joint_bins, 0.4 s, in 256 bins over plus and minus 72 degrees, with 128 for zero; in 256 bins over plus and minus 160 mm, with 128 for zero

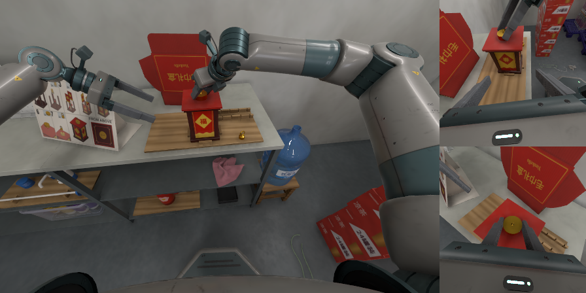R joints 100 24 -86 108 -115 67 57, 681 56 1057, 57 40 -71, 57 -82 0, 51. L joints 76 63 -59 107 -65 66 -33, 609 237 1043, 23 -73 -64, -96 -29 0, 128. Torso joints 626. Base. Camera 135 -1 1349, 67 -2 -74, -3 -100 0

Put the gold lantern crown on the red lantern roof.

128 128 128 128 128 128 128 135 128 128 128 128 128 128 128 255 128 128 128 128
